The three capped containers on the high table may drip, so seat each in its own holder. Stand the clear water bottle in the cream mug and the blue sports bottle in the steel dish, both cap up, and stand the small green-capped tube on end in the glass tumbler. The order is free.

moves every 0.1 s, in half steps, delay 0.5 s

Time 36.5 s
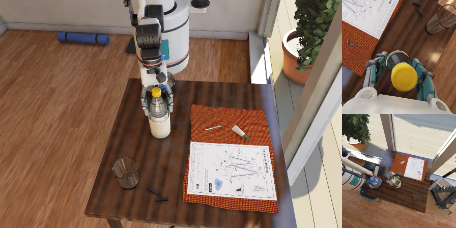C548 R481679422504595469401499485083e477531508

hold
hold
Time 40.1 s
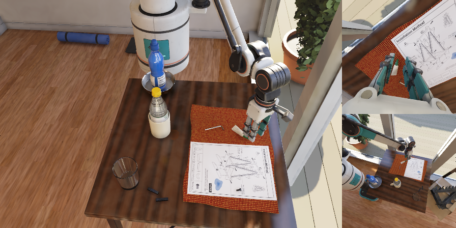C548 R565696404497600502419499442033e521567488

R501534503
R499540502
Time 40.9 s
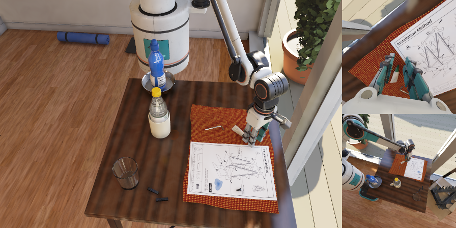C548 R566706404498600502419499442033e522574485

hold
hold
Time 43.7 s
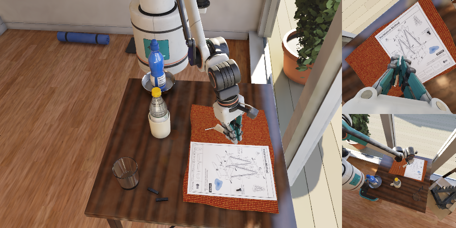C548 R542687394523597489420513442007e503555488

R402462472471504480500
R402462472470506482500
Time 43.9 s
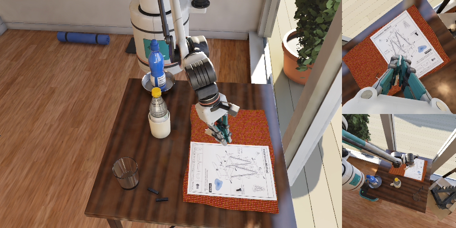C548 R532683389533593481421516441007e495552489

R399460473470506484500
R401460476468506483500
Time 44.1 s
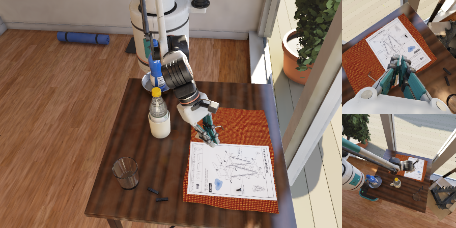C548 R521679385541587472422518440007e488550489

R401460476465508484500
R398462477465508486500
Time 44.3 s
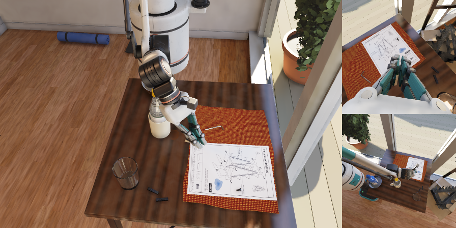C548 R508673380549578460422518440007e477548490

R399466480466508489500
R401474480466508489500
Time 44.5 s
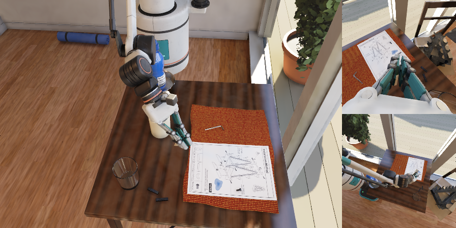C548 R499670377552572453422517440007e474547491

R411486481467508491500
R423498483471508493500
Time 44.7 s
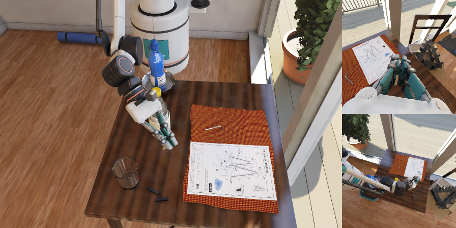C548 R485665374555559441421513440007e464548491

R447508487478506495500
R471512493486502498500
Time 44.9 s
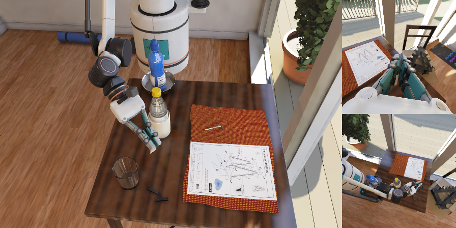C548 R477662371556551434420510440007e461549491

R488508498492502499500
hold
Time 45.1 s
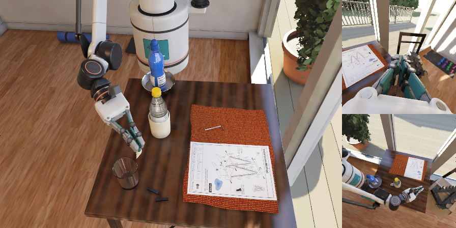C548 R466660369555540427419505442007e455552490

R503496503
hold
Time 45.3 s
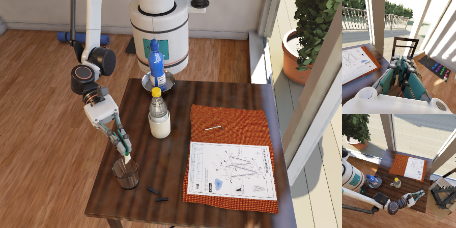C548 R458660367554530421417502444007e450556488

hold
hold
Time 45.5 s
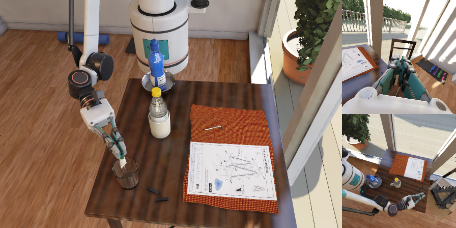C548 R455662366554526420417500444007e447560486

hold
R504498501
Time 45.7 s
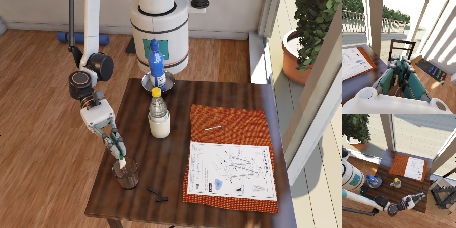C548 R455662366553526419417499445007e447561486

hold
hold
hold
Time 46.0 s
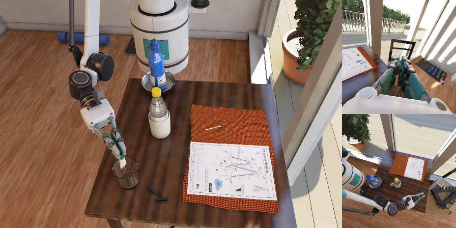C548 R455662366553526419417500445007e447561486

R499512504
R499530504
R499546502
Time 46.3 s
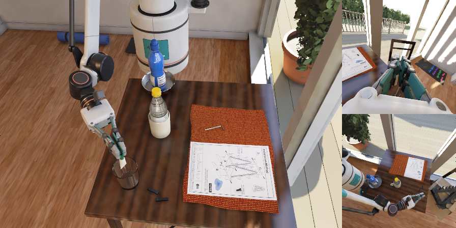C548 R456662366553526419417500445007e447561486

R501556498
R503560499
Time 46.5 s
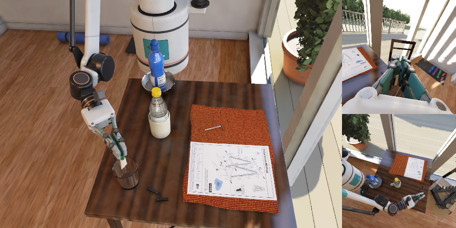C548 R456662366553526419417500445007e447561486

R504560499
R503552499
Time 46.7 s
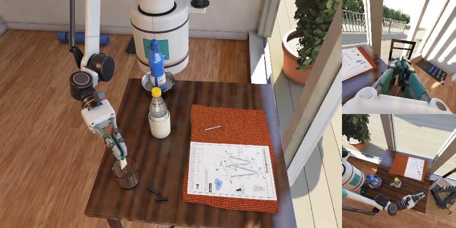C548 R456663366553526419417500445007e447562485

R502542501
R502530501
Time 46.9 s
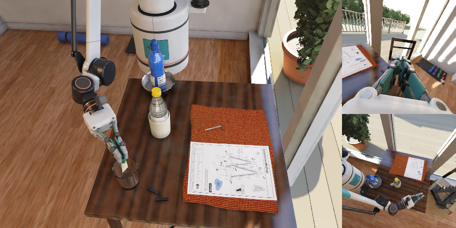C548 R456670366553526419417500445007e445569482

R502518501
R499506502
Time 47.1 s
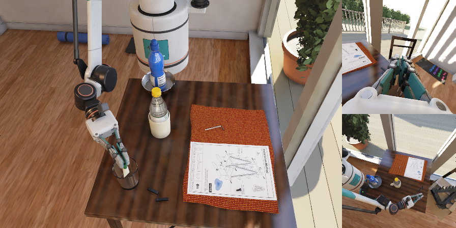C548 R456676366553526419417500445007e445572480

R497504501
hold
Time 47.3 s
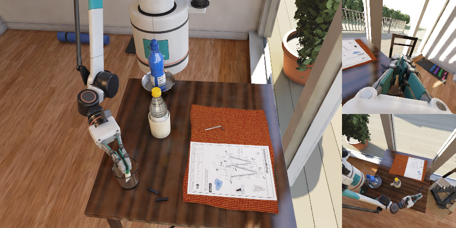C548 R456682365553525419417500445007e445578478

hold
R497504501502500501510
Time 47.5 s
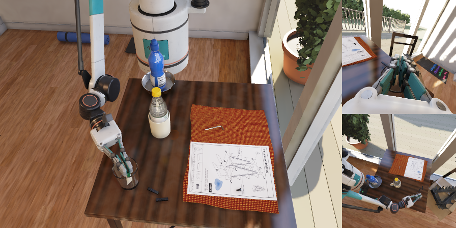C548 R457686365553526419417500445007e444581477

R497504501502500501506
hold
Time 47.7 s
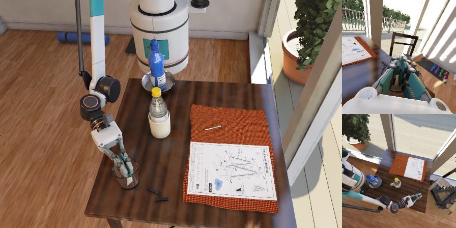C548 R457687365553525419417500445007e444582476

hold
R501492504
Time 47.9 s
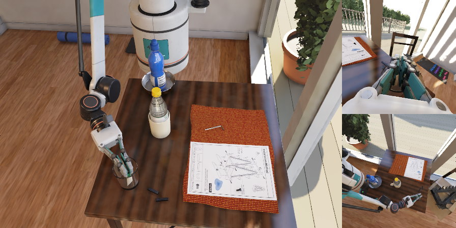C548 R457687365554525419417500445007e444582476

R501482504
R498470506
